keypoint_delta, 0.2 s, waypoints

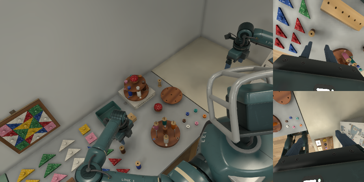R 411 785 770, 0 100 0, 77 0 64, 110. L -171 962 484, -1 100 0, 58 0 81, 43. Base. Camera 1089, -9 77 64, 99 12 0

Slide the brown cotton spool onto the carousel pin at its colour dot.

R500500500500500500500500500 L472530482499501499499499499 B500500500
